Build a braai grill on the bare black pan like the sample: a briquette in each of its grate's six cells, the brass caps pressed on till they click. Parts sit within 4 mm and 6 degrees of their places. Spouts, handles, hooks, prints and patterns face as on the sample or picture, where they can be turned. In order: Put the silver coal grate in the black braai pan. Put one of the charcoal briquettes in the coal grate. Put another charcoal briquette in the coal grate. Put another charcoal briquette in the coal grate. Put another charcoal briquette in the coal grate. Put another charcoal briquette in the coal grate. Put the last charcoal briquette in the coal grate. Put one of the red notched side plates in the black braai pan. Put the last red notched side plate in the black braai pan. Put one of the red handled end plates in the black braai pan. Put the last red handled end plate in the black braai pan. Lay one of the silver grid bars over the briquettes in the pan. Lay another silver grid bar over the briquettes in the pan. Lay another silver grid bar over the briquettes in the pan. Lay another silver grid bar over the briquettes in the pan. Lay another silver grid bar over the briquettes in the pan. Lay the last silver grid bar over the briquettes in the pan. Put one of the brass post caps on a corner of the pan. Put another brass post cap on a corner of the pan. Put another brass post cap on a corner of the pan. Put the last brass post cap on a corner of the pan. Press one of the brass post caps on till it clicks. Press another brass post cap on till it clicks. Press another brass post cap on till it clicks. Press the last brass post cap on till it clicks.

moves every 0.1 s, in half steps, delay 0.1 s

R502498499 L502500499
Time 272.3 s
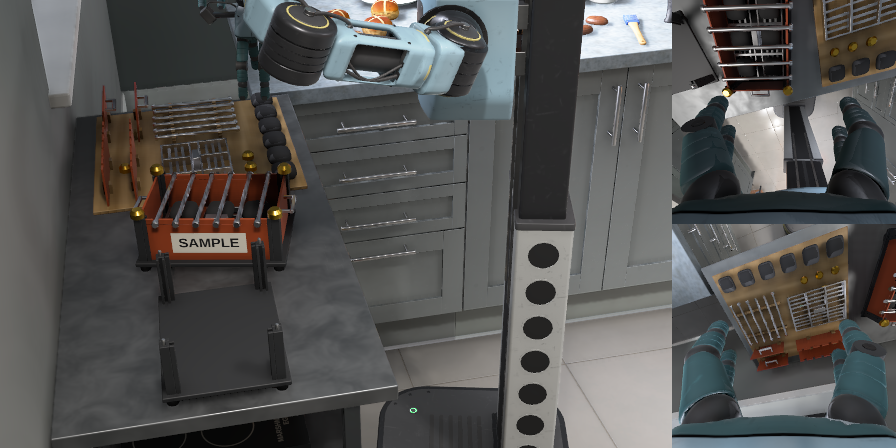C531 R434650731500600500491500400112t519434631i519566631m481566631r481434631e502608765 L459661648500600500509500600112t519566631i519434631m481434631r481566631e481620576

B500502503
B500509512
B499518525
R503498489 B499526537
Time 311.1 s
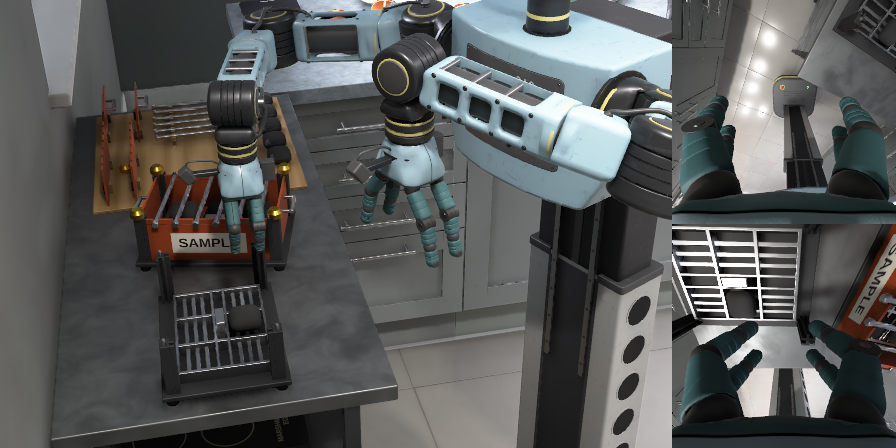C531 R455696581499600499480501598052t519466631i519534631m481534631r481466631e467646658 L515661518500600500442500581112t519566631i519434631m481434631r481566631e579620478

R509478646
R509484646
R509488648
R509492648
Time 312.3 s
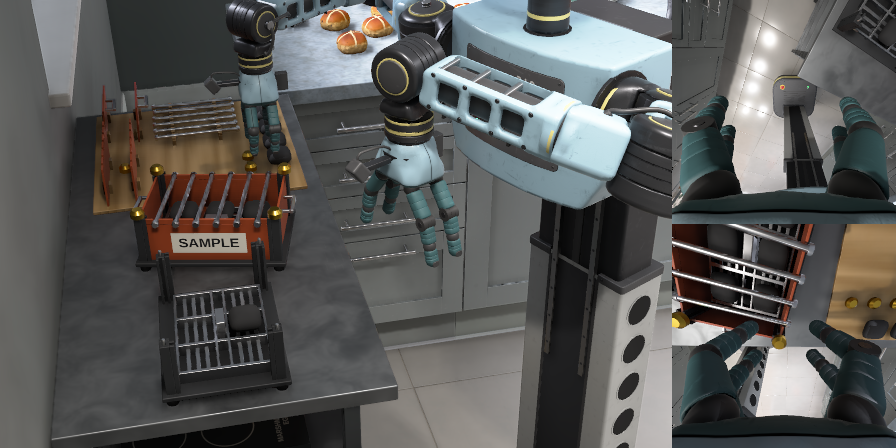C531 R458692656500600499480501598052t519466631i519534631m481534631r481466631e521636704 L515661518500600500442500581112t519566631i519434631m481434631r481566631e579620478

R509536641e571498507
R509548637e553500502
R508558635e538502501
R508568631e527504500
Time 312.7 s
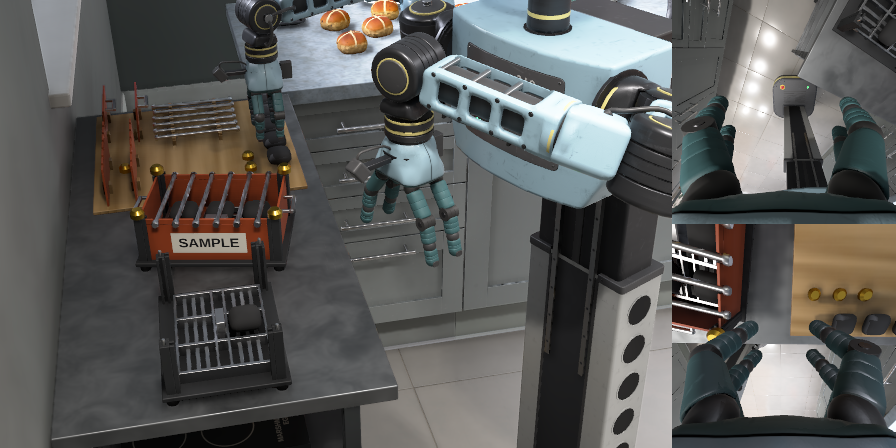C531 R458698677500600499480501598052t519466631i519534631m481534631r481466631e530636705 L515661518500600500442500581112t519566631i519434631m481434631r481566631e579619478

R508572626e518506500
R508570617e504512500
R508566604e498514501
R507556575e494514501
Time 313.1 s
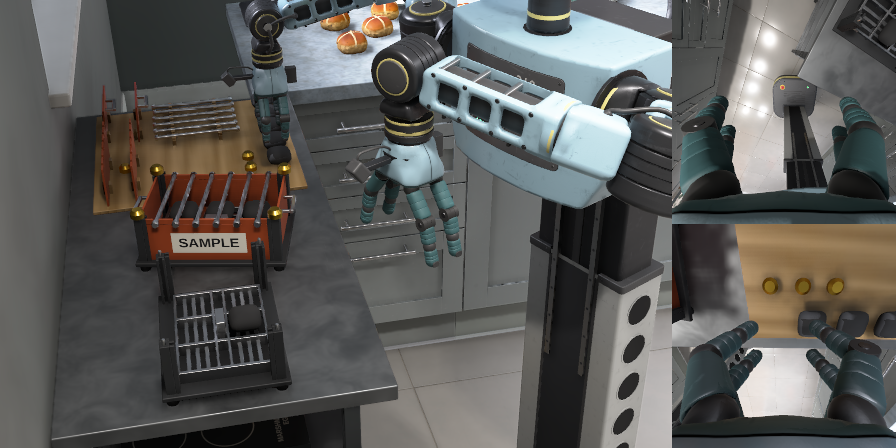C531 R459709698500600499480501598052t519466631i519534631m481534631r481466631e533637705 L515661518500600500442500581112t519566631i519434631m481434631r481566631e579620478

R506546546
R505530522
R503514510
hold
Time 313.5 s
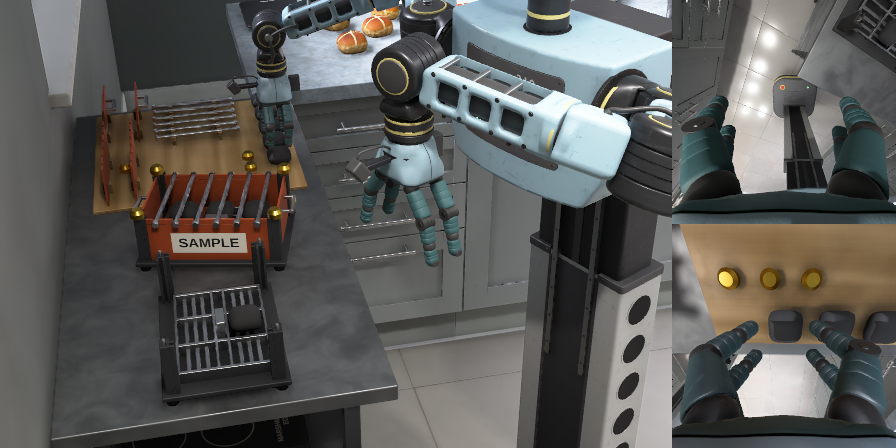C531 R460718708500600499480501598052t519466631i519534631m481534631r481466631e532639705 L515661518500600500442500581112t519566631i519434631m481434631r481566631e579620478

R503500501
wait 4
R504498498
hold
hold
hold
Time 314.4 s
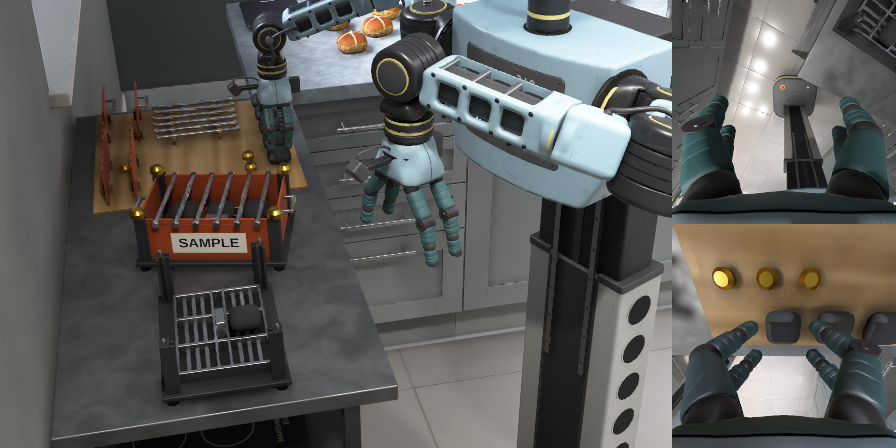C531 R460718708500600500480500598052t519466631i519534631m481534631r481466631e532639705 L515661518500600500442500581112t519566631i519434631m481434631r481566631e579620478

R504510498
R505522497500502500500
R503534496
R504538498
R504536498
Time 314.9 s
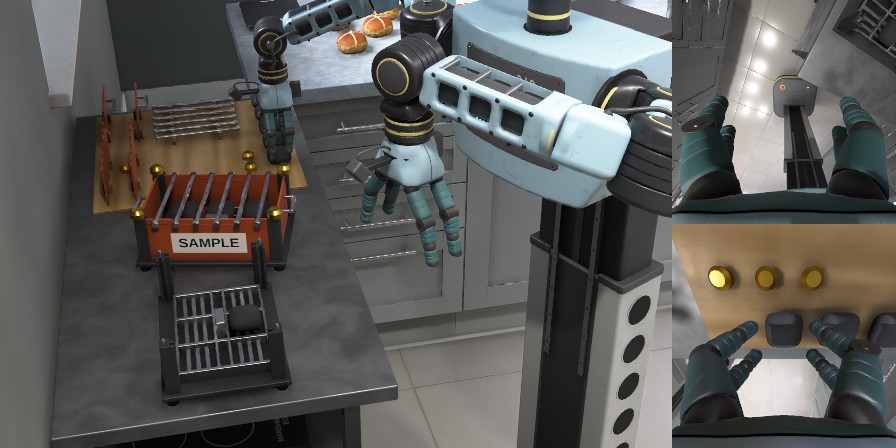C531 R460722708500600500481500598052t519466631i519534631m481534631r481466631e531640705 L515661518500600500442500581112t519566631i519434631m481434631r481566631e579620478

R504530500
R502518499
hold
R502502499
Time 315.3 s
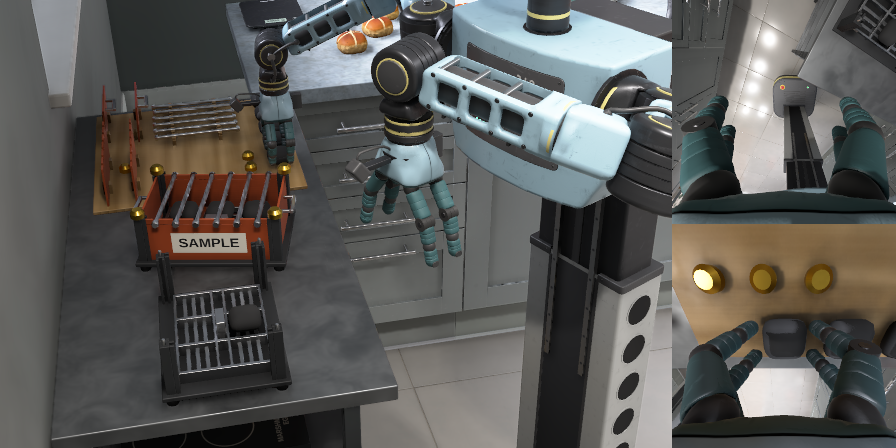C531 R460727708500600500481500598052t519466631i519534631m481534631r481466631e530640705 L515661518500600500442500581112t519566631i519434631m481434631r481566631e579620478

hold
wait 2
Rt500505500i500495500m500495500r500505500
hold
Rr500505500
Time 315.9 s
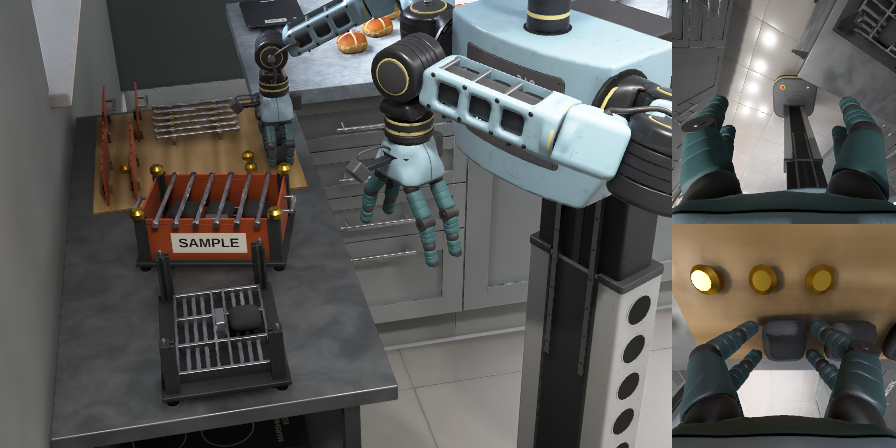C531 R460728708500600500481500598050t519467631i519533631m481534631r481467631e529640705 L515661518500600500442500581112t519566631i519434631m481434631r481566631e579620478

Rt500504500i500495500m500495500r500505500
Rt500504500i500495500m500495500r500505500
Rt500504500r500505500
Rt500502500r500504499
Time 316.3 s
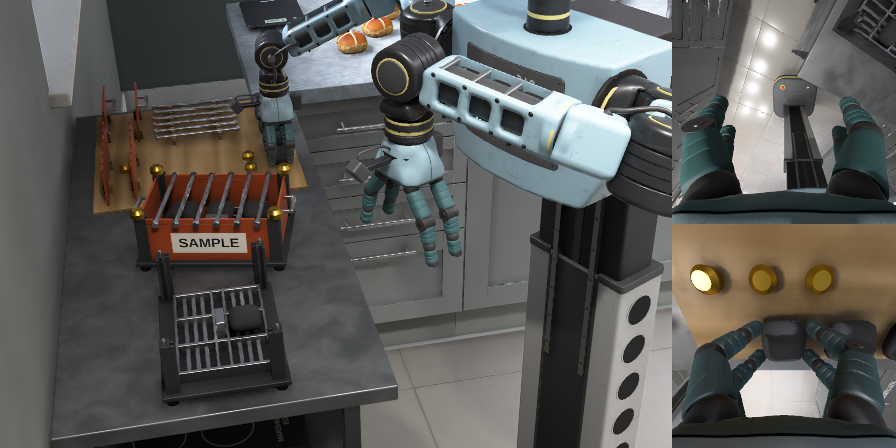C531 R460728708500600500481500598039t519472631i519528631m481528631r481472631e529640705 L515661518500600500442500581112t519566631i519434631m481434631r481566631e579620478

Rt500507498i500487497m500487497r500513497
Rt500513496i500478493m500478493r500521493
Rt500515496i500476492m500476492r500523492
R503488496e504504500
R502470495i500478493m500478493e510502502
R498448479
R495434451
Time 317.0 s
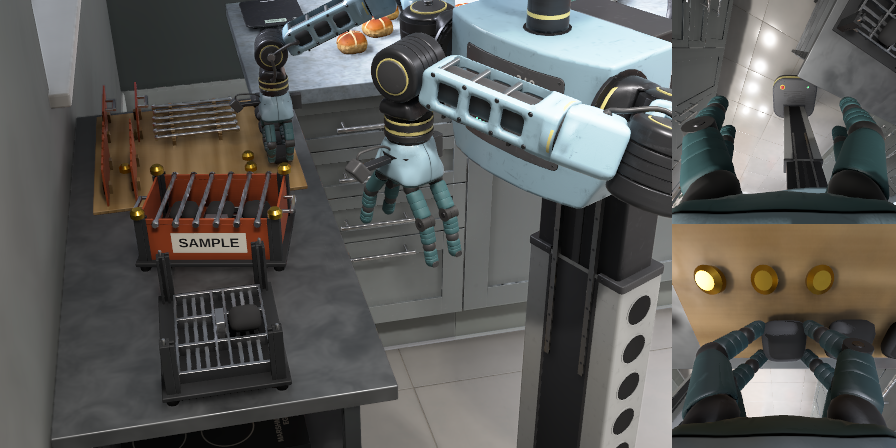C531 R460726707500600500481500598036t519474630i519526631m481526631r481474631e530640705 L515661518500600500442500581112t519566631i519434631m481434631r481566631e579620478

R490422424
R487416404
R486412393e484492499
R486410388
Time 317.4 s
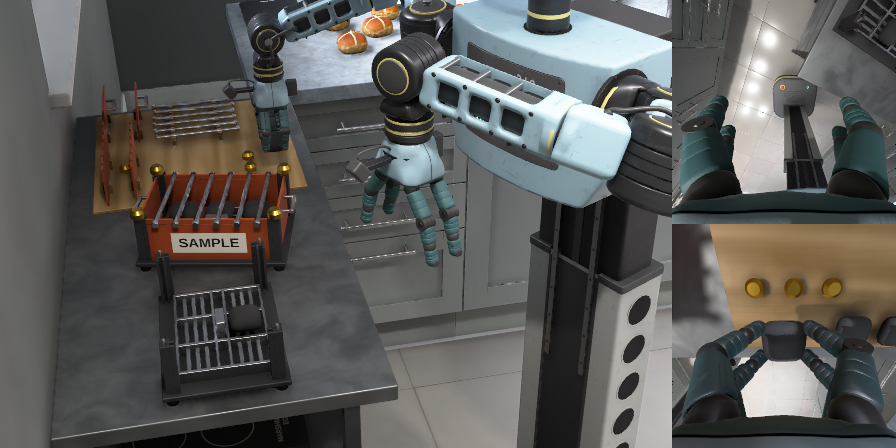C531 R458714697500600500481500598036t519474630i519526631m481526631r481474631e531637705 L515661518500600500442500581112t519566631i519434631m481434631r481566631e579620478

R484414385
R484422380500502500500
R482434372
R481446366e423508490
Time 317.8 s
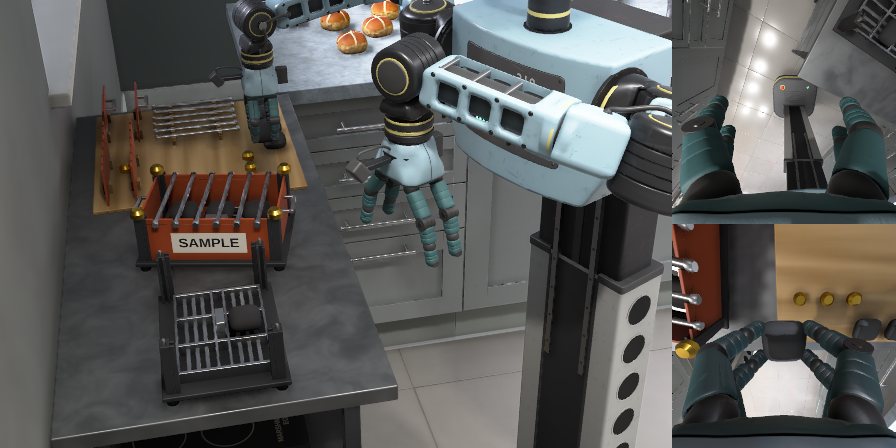C531 R455700678500600500481499598036t519474630i519526631m481526631r481474631e527636704 L515661518500600500442500581112t519566631i519434631m481434631r481566631e579619478

R481460362
R480472360
R481482357
R481492357
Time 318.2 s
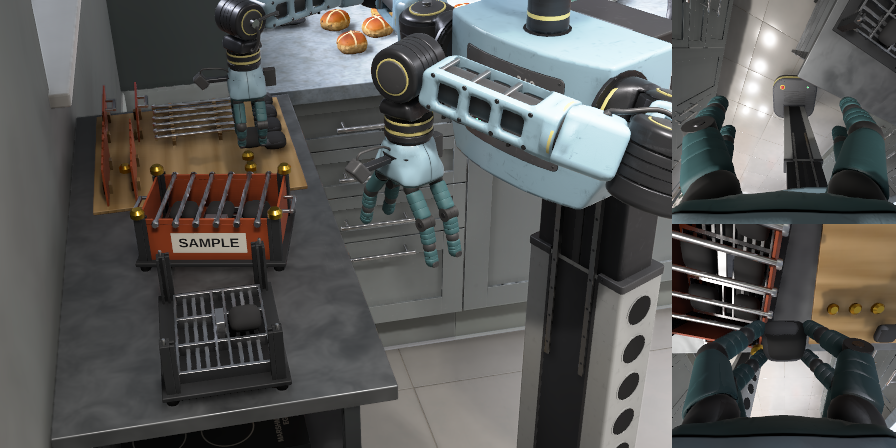C531 R451693656500600501481499598036t519474630i519526631m481526631r481474631e512637702 L515661518500600500442500581112t519566631i519434631m481434631r481566631e579620478

R480496355
R480498355
R480498355
R480500355
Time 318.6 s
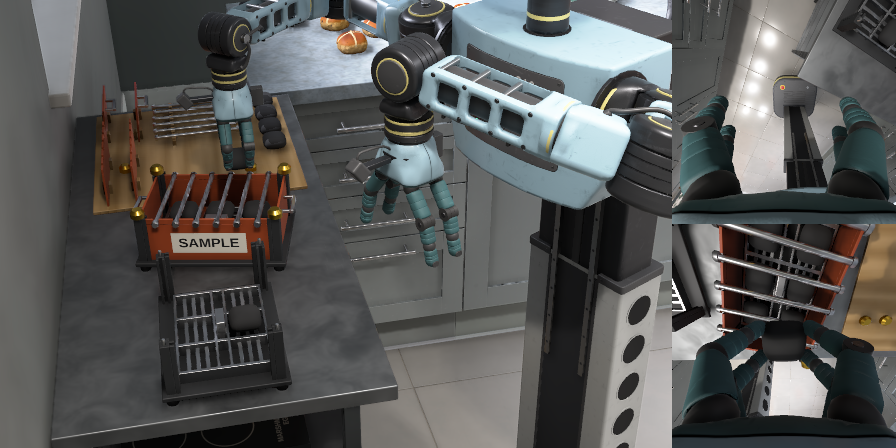C531 R447692629500600501481499598036t519474630i519526631m481526631r481474631e488640689 L515661518500600500442500581112t519566631i519434631m481434631r481566631e579620478

R481502357e402514402
R481508357e411508393
R481514357e424510386
R482520359e434514379
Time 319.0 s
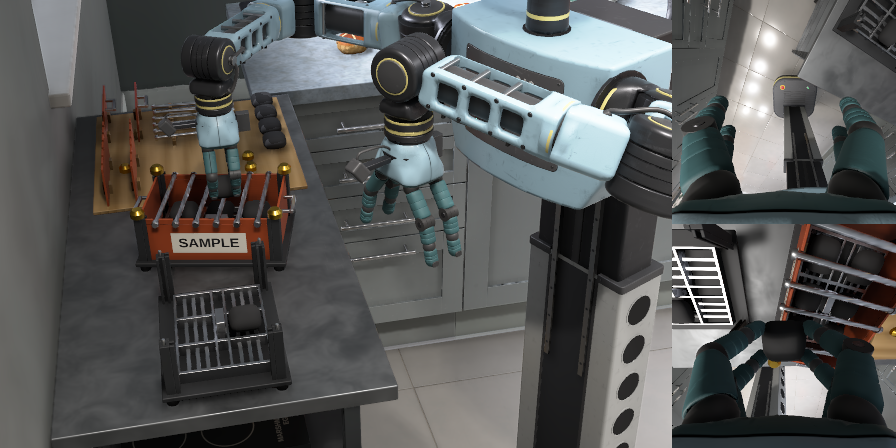C531 R444692608501600501481499598036t519474630i519526631m481526631r481474631e476642677 L515661518500600500442500581112t519566631i519434631m481434631r481566631e579620478

R481530362e445514380
R482540363496502502500e456520374
R481548366e468522375
R480552369
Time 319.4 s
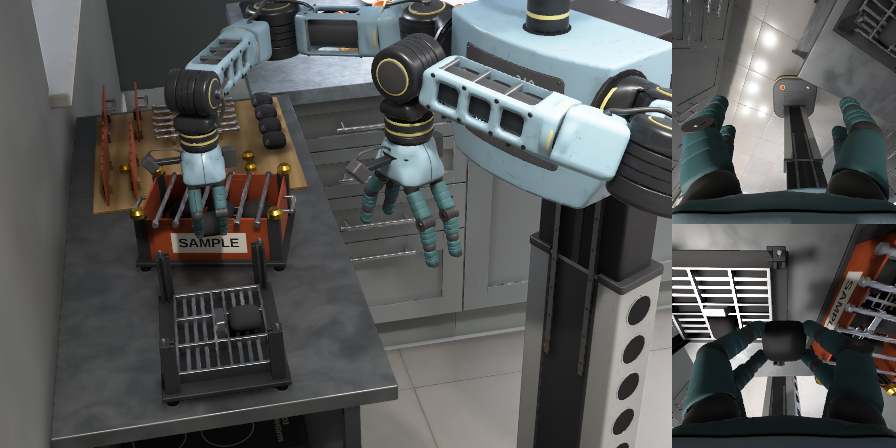C531 R440697585501600501482499598036t519474630i519526631m481526631r481474631e466644656 L515661518500600500442500581112t519566631i519434631m481434631r481566631e579620478

R481556375
R482556386499500503500
R487552408
R491546439
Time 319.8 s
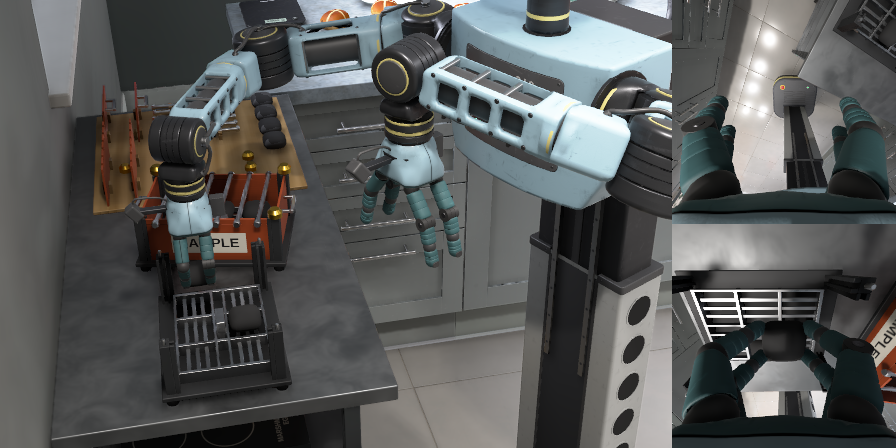C531 R437706563501600501482500598036t519474630i519526631m481526631r481474631e463648635 L515661518500600500442500581112t519566631i519434631m481434631r481566631e579620478

R494536471
R495520491
R498508501
hold
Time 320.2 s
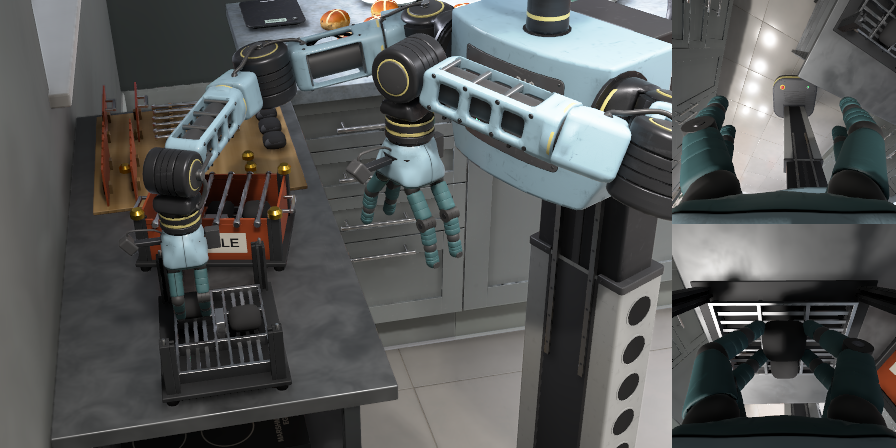C531 R436712555501600501482500598036t519474630i519526631m481526631r481474631e464651626 L515661518500600500442500581112t519566631i519434631m481434631r481566631e579620478

hold
hold
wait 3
R500498504
hold
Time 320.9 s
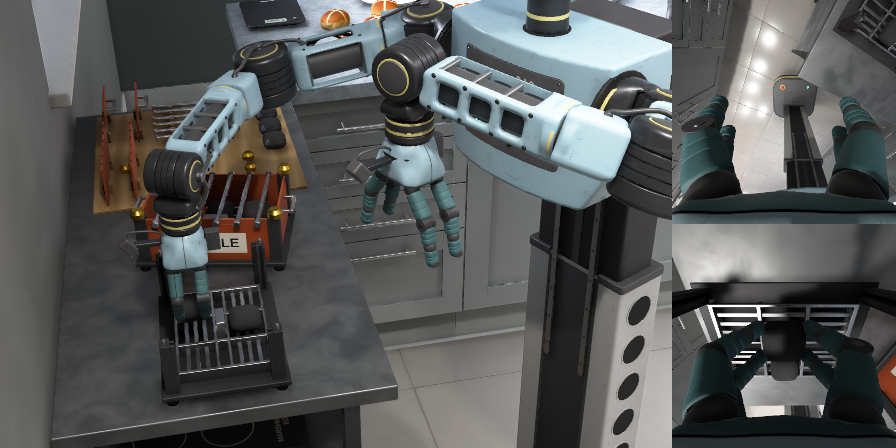C531 R435713555500600500482500598036t519474630i519526631m481526631r481474631e464651626 L515661518500600500442500581112t519566631i519434631m481434631r481566631e579620478

hold
hold
R503510501500502500500
R503524501
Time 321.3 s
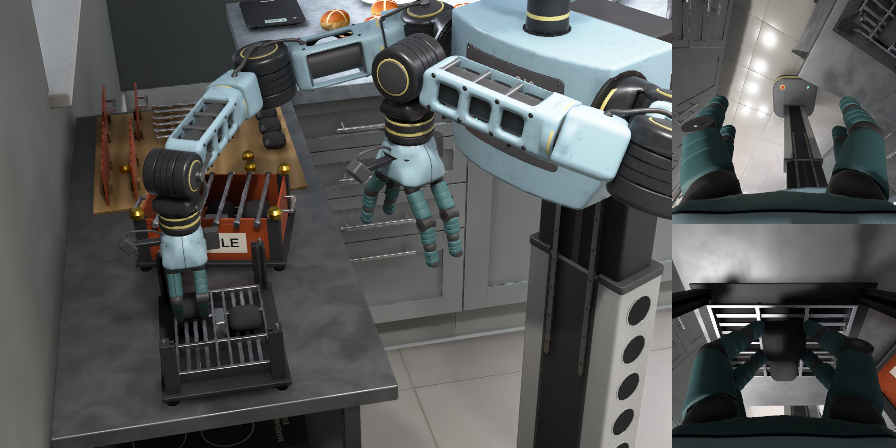C531 R435713555500600500482500598036t519474630i519526631m481526631r481474631e464651626 L515661518500600500442500581112t519566631i519434631m481434631r481566631e579620478

R503534501500502500500
R503536501
R503532501
R503528501
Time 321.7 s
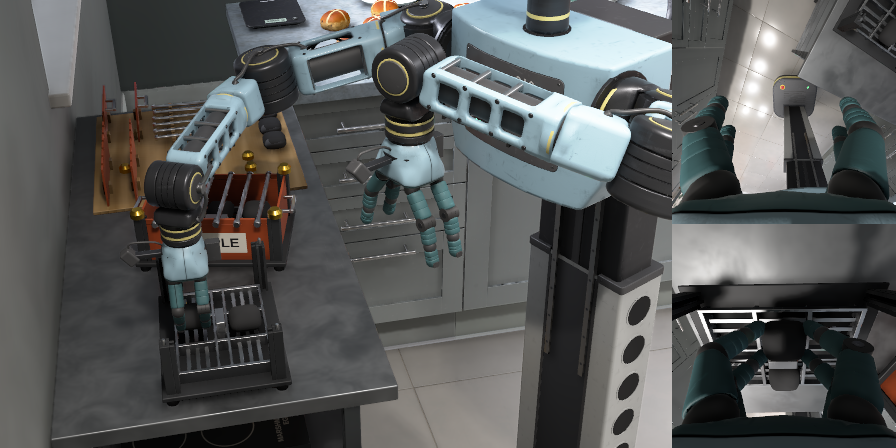C531 R435719555500600500483500599036t519474630i519526631m481526631r481474631e465653625 L515661518500600500442500581112t519566631i519434631m481434631r481566631e579620478

R504518503
hold
R501502502
hold
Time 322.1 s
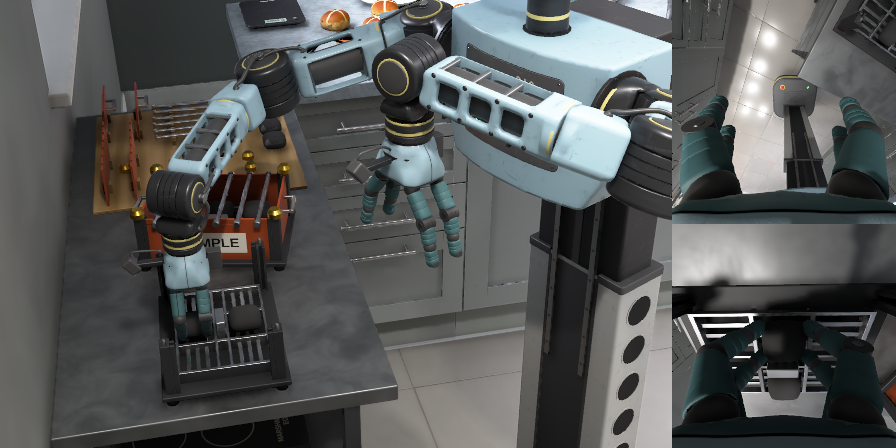C531 R435721555500600500483500599036t519474630i519526631m481526631r481474631e465654625 L515661518500600500442500581112t519566631i519434631m481434631r481566631e579620478

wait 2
Rt500506498i500488497m500488497r500511497
Rt500501500i500500501m500501500r500501500
Rt500498500i500502500m500502500r500498500
Rt500496500i500504500m500504500r500496500
Rt500493500i500506499m500506500r500494500
Rt500493500i500506499r500493500
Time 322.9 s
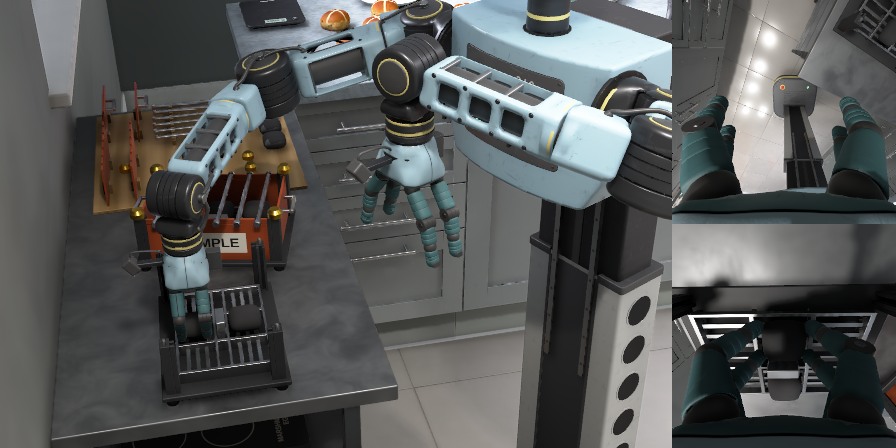C531 R435721555500600500483500599044t519470630i519530631m481530631r481470631e465654625 L515661518500600500442500581112t519566631i519434631m481434631r481566631e579620478

Rt500496501i500504500r500496500
hold
R504488503
R503470505500502500500
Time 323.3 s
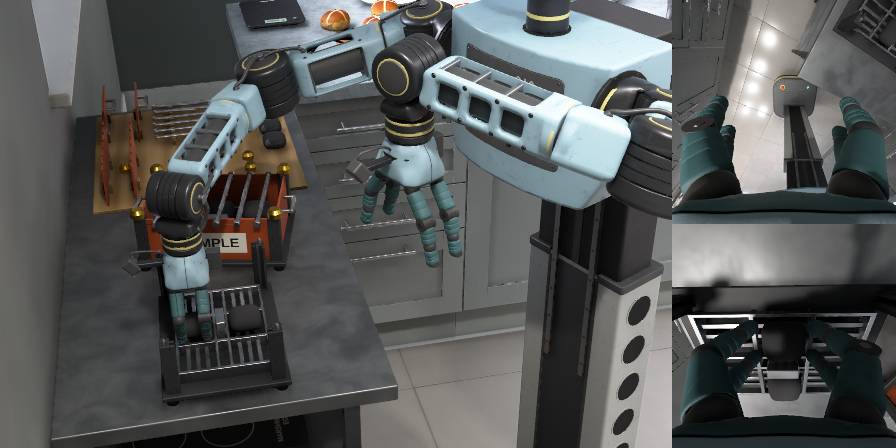C531 R435721555500600500483500599052t519466631i519534631m481534631r481466631e465654625 L515661518500600500442500581112t519566631i519434631m481434631r481566631e579620478

R505450518500506500500
R508438541500512500500
R510432569500520500500
R514428594500526500500
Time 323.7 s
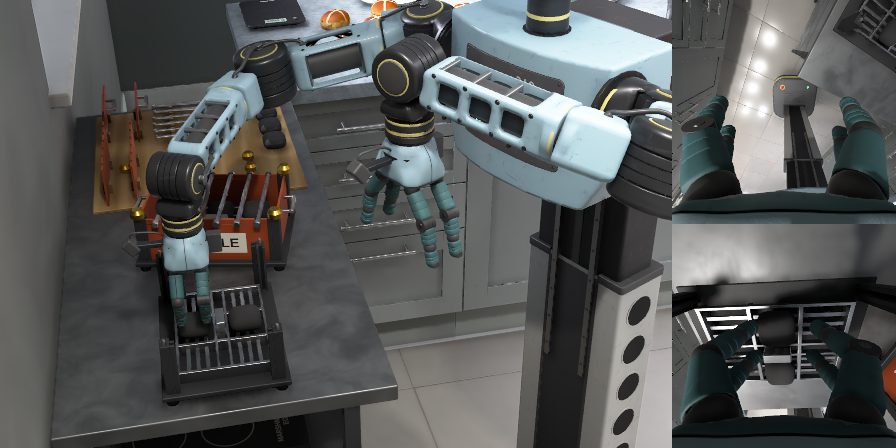C531 R436714559500600500488500599052t519466631i519534631m481534631r481466631e464652629 L515661518500600500442500581112t519566631i519434631m481434631r481566631e579620478

R516426611500530500500
R517426617500532500500
R517426621502534499500
R518432623502534499500
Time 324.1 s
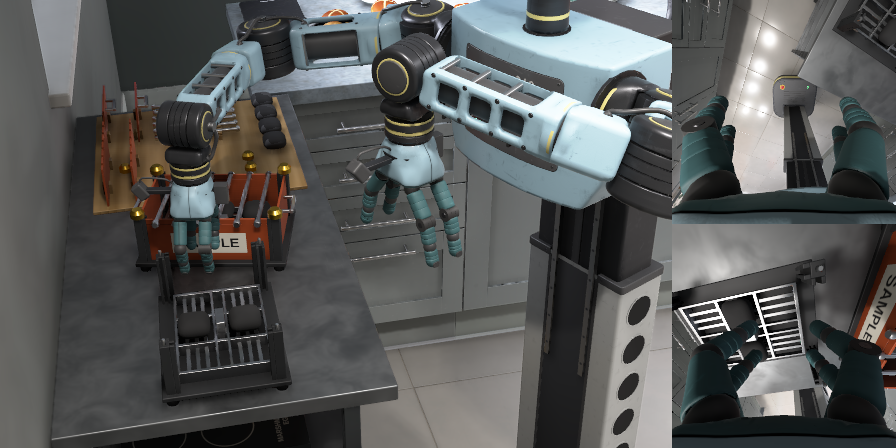C531 R438702576499600499504501600052t519466631i519534631m481534631r481466631e464647647 L515661518500600500442500581112t519566631i519434631m481434631r481566631e579620478

R517438626501534497500
R519446630501536497500
R519456634501536497500
R521468638502536499500
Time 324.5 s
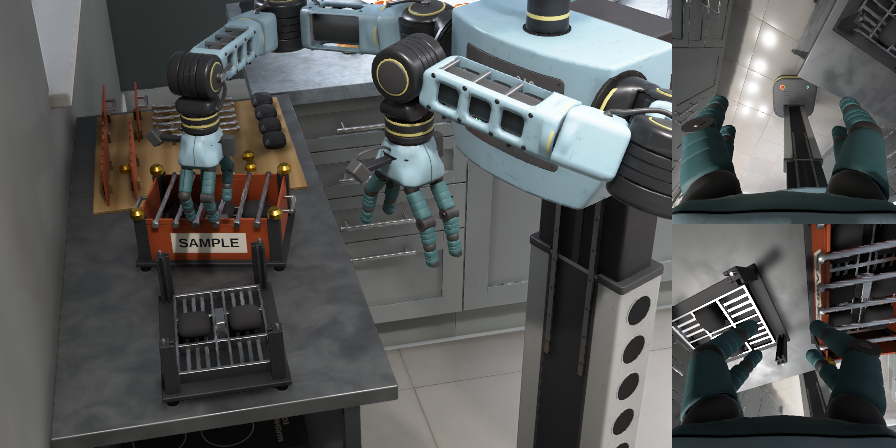C531 R440692597499600499524501597052t519466631i519534631m481534631r481466631e470643666 L515661518500600500442500581112t519566631i519434631m481434631r481566631e579620478

R521478638502534499500
R522488639504534498500
R522498639503534496500
R520504640501534497500
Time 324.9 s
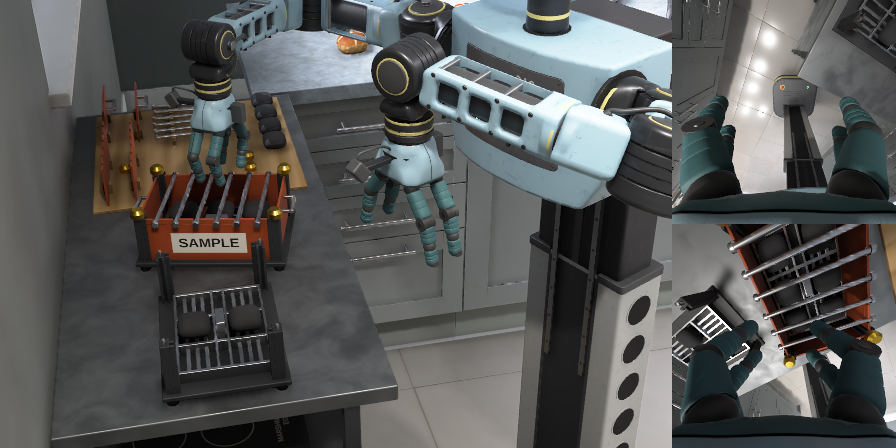C531 R443688623499600500545501589052t519466631i519534631m481534631r481466631e486640687 L515661518500600500442500581112t519566631i519434631m481434631r481566631e579620478

R519510638502534499500e597490572
R521516638502534499500e598494560
R523522637502534499500
R522528635502534499500
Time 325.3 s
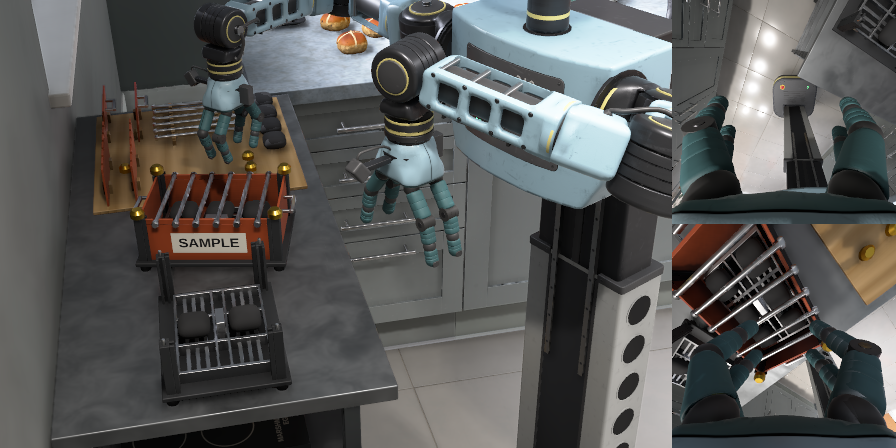C531 R446691646500600499562501579052t519466631i519534631m481534631r481466631e503638698 L515661518500600500442500581112t519566631i519434631m481434631r481566631e579620478

R522534635502534499500
R521538633503534501500
R520538631503534501500
R520540631503532501500e567494513
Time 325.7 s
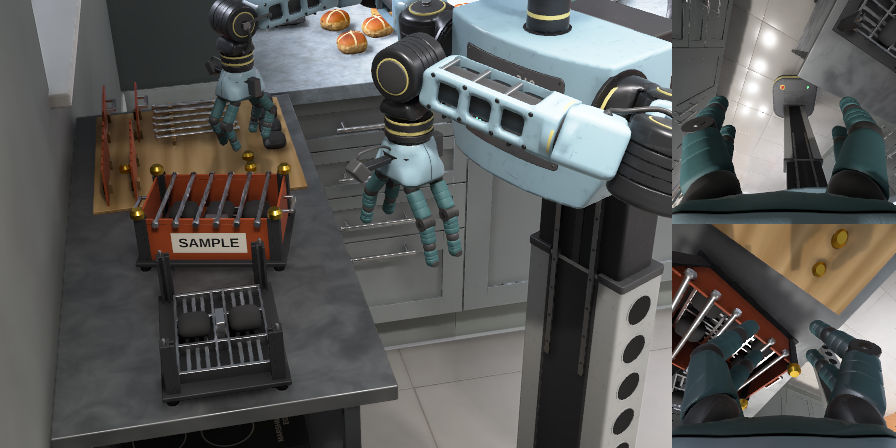C531 R449696666500600500574500567052t519466631i519534631m481534631r481466631e514637702 L515661518500600500442500581112t519566631i519434631m481434631r481566631e579620478

R520540631500532500500e554500508
R520540631500532500500e546504506
R520540631500534500500e540502504
R520540631503534501500e530504502
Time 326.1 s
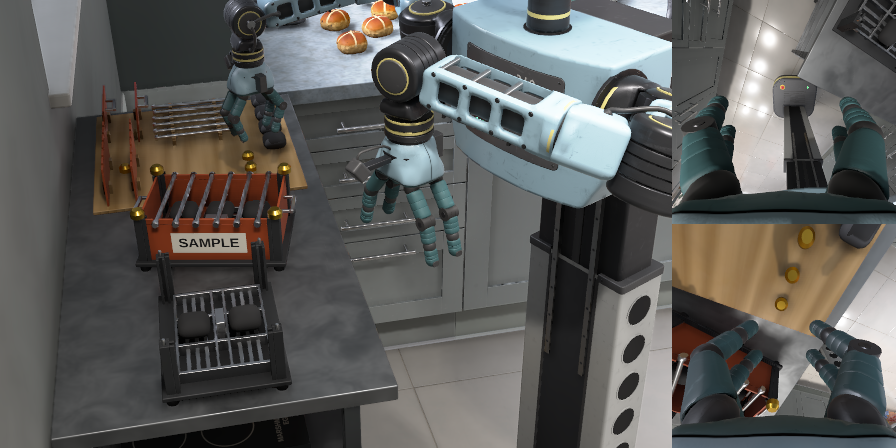C531 R451703688500600499585500552052t519466631i519534631m481534631r481466631e524636704 L515661518500600500442500581112t519566631i519434631m481434631r481566631e579620478

R522540630503534501500e519506502
R522540630503534501500e512506501
R520538627503532501500e503514501
R517536617503528501500
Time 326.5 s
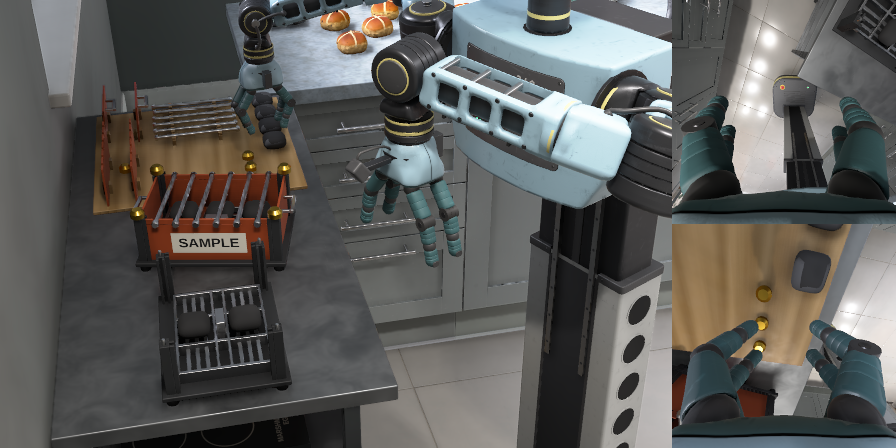C531 R454711710500600499594500534052t519466631i519534631m481534631r481466631e528637705 L515661518500600500442500581112t519566631i519434631m481434631r481566631e579620478

R514534594503524501500
R510534564503516501500
R507526535
hold
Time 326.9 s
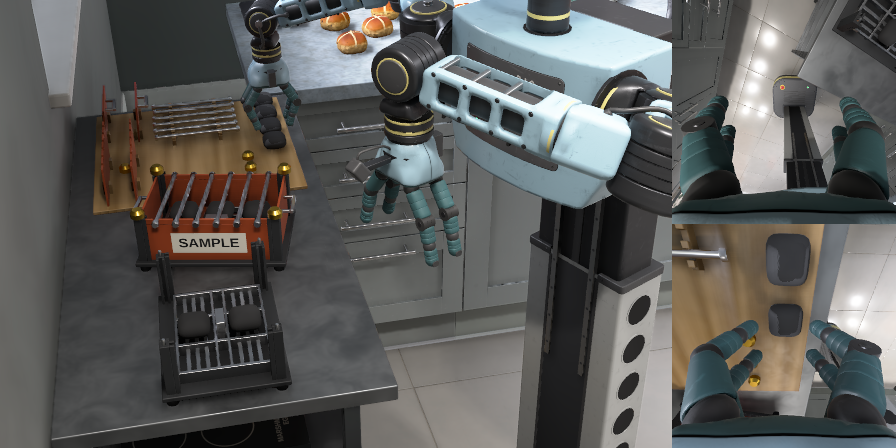C531 R456717725500600500598500521052t519466631i519534631m481534631r481466631e527640705 L515661518500600500442500581112t519566631i519434631m481434631r481566631e579620478

hold
R502500499500502500500
hold
hold
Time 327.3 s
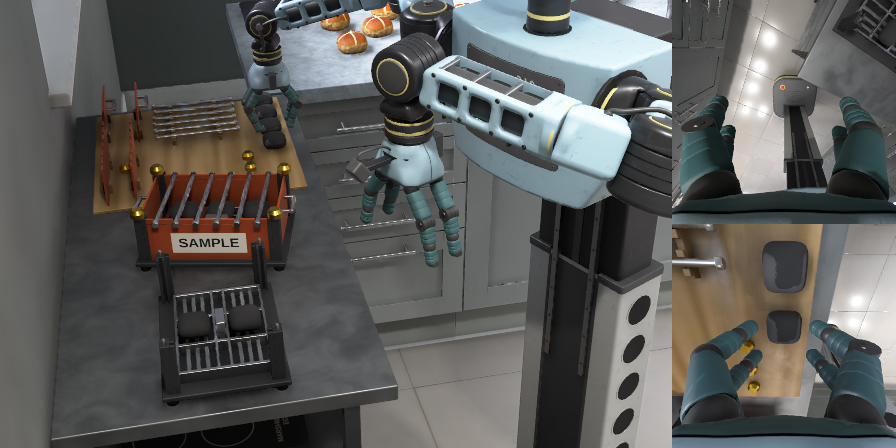C531 R456718726500600500598500520052t519466631i519534631m481534631r481466631e526640704 L515661518500600500442500581112t519566631i519434631m481434631r481566631e579620478

R502510499
R504524498500502500500
R504536498
R504540498
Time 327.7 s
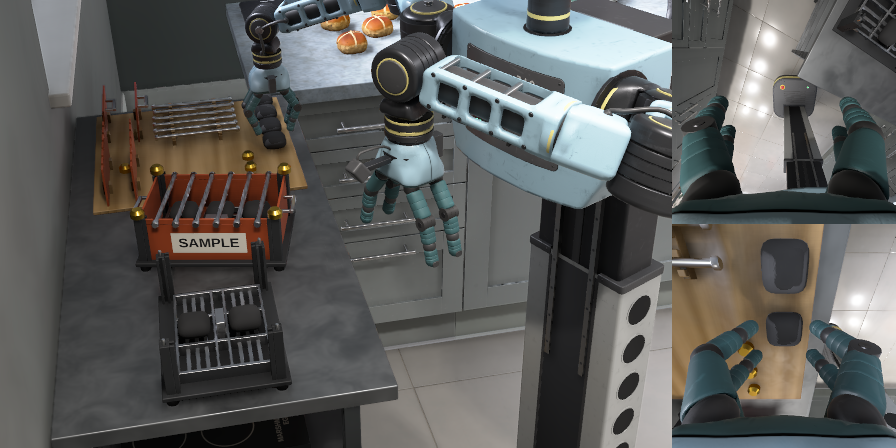C531 R456722726500600500598500520052t519466631i519534631m481534631r481466631e525641704 L515661518500600500442500581112t519566631i519434631m481434631r481566631e579620478

R502536499
R502530499
R502520499
hold
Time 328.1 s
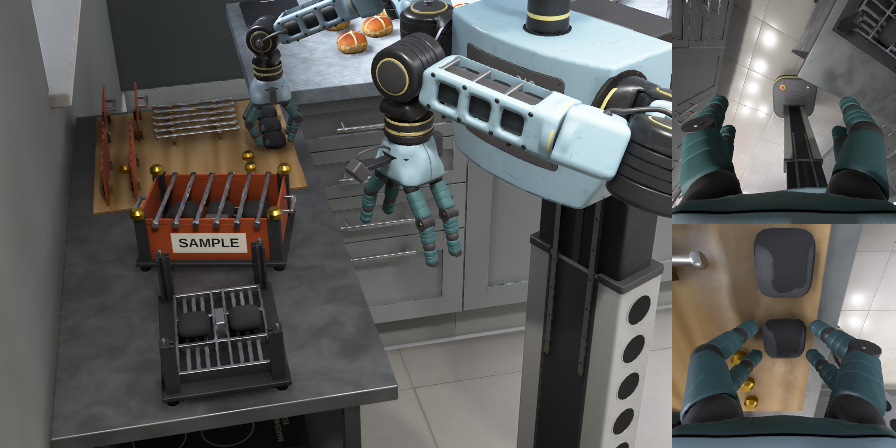C531 R456727725500600500598500519052t519466631i519534631m481534631r481466631e523642704 L515661518500600500442500581112t519566631i519434631m481434631r481566631e579620478

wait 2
R504498500
hold
Rt500505500i500495500m500495500r500505500
hold
Rt500505500i500495500
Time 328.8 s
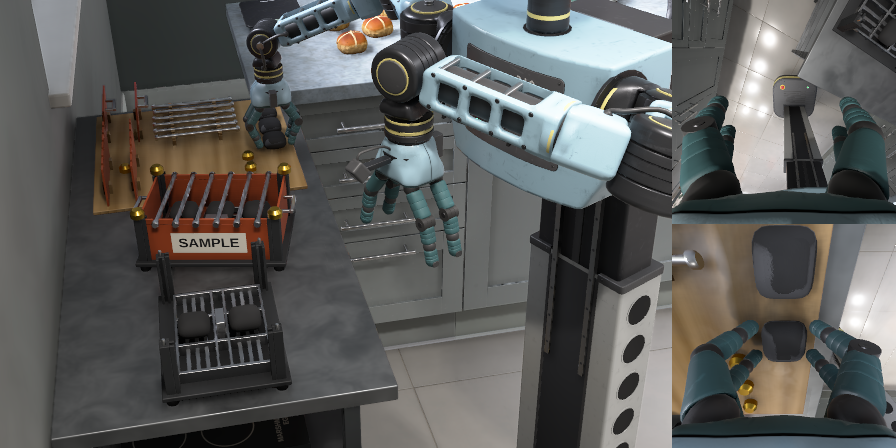C531 R456728726500600500598500519051t519467631i519534631m481534631r481467631e523642704 L515661518500600500442500581112t519566631i519434631m481434631r481566631e579620478

Rt500505500i500495500m500495500r500505500
Rt500505500i500495500m500495500r500505500
Rt500506500i500495500m500495500
Rt500503499i500495499r500504499
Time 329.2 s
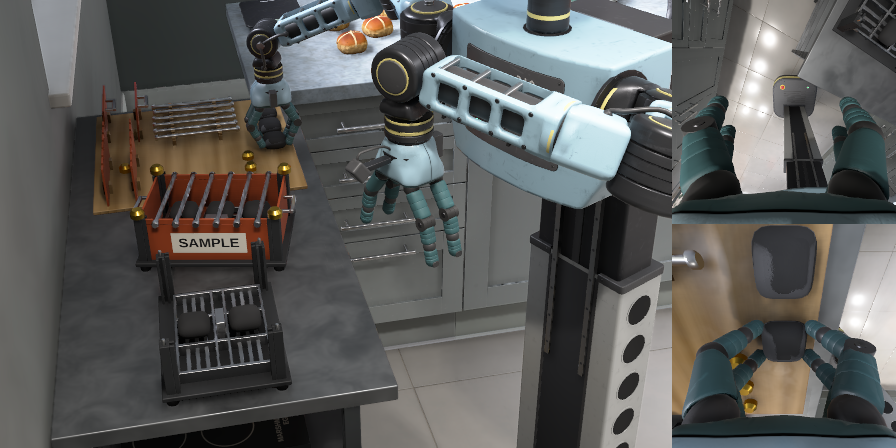C531 R456728726500600500598500519039t519473632i519529631m481528631r481472631e523642704 L515661518500600500442500581112t519566631i519434631m481434631r481566631e579620478

Rt500509498i500486497m500486497r500513497
Rt500514495i500477493m500478493r500521493
Rt500516495i500476492m500476492r500523493
R501490497
R502472495e512498501
R500456478
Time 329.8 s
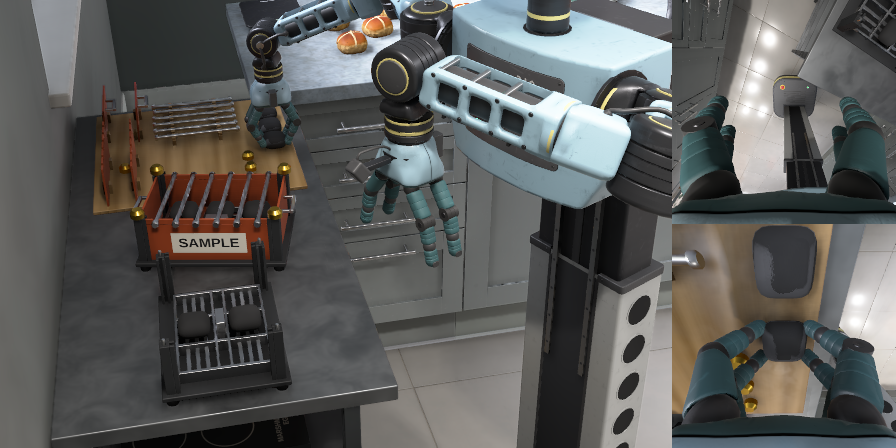C531 R456726725500600500598500520036t519475631i519527631m481527631r481474631e524642704 L515661518500600500442500581112t519566631i519434631m481434631r481566631e579620478

R498444452
R497438423
R494432400500502500500
R492428387e513480500
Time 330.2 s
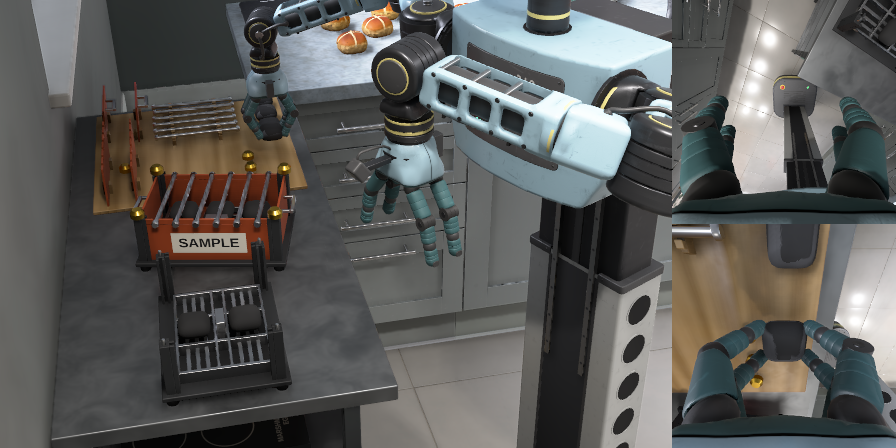C531 R455718717500600500598500519036t519475631i519527631m481527631r481474631e527640705 L515661518500600500442500581112t519566631i519434631m481434631r481566631e579620478

R491426381e509486500
R492428378
R491432377
R490438375
